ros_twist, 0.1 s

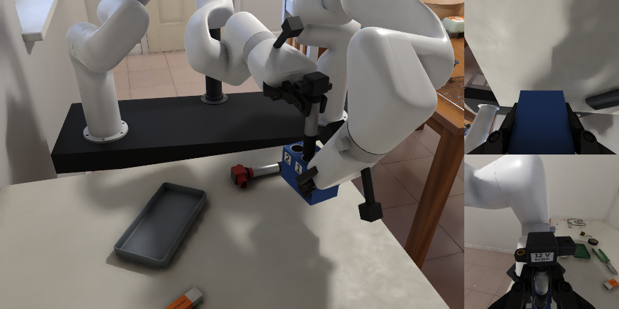R 525 113 250, 94 30 -16, 30 -95 0, 21. L 566 140 106, -48 -17 -86, 33 -94 0, 60. Camera 1133 -90 575, -82 10 -57, 12 99 -1

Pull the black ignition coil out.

right_twist: {linear: {x: 0.001, y: -0.002, z: 0.040}, angular: {x: 0.00, y: 0.00, z: 0.00}}
right_gripper: {position: 0.000}
left_twist: {linear: {x: 0.000, y: 0.000, z: 0.000}, angular: {x: 0.00, y: 0.00, z: 0.00}}
left_gripper: {position: 0.050}
